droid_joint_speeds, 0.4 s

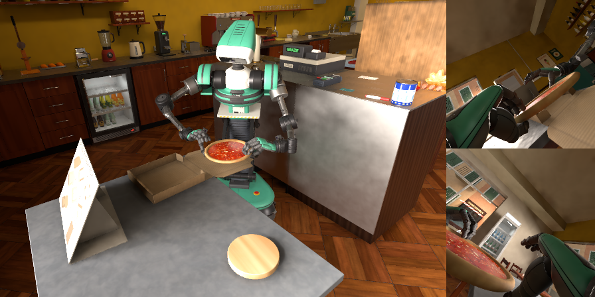R joints 64 54 -76 97 80 24 -13, 639 -95 921, 71 55 -45, 35 27 90, 96, tips 16 -9 122, 21 105 124, 4 107 126, -13 107 122, -28 104 102. L joints 46 20 -13 65 113 -70 -83, 626 100 891, 25 -78 -57, -17 55 -82, 20, tips 15 -30 124, 21 -65 126, 4 -65 124, -13 -64 121, -28 -64 109. Torso joints 196. Base. Camera 1824 188 1532, -88 -15 -46, -15 99 -3

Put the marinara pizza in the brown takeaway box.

[0.00, 0.02, -0.01, 0.00, -0.02, 0.02, 0.04, 0.00, 0.000, 0.000, 0.000, 0.000, 0.000, 0.000, 0.000, 0.000, 0.000, 0.000, 0.000, 0.000, 0.000, 0.000, 0.000, 0.00, 0.00, -0.01, 0.02, -0.01, 0.02, 0.01, 0.95, 0.000, 0.000, 0.000, 0.000, 0.000, 0.000, 0.000, 0.000, 0.000, 0.000, 0.000, 0.000, 0.000, 0.000, 0.000, 0.000, 0.006, -0.045, 0.037]
